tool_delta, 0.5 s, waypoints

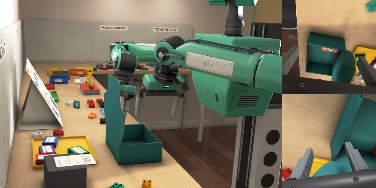R -75 380 1388, -12 98 -13, 69 -1 -72, 60. L 59 276 1044, -13 93 34, -94 -1 -33, 110. Base. Camera 495, 1 21 98, 100 -4 0

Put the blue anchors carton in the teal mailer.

R462380511493501456500 L500501501500500500500 B500500500
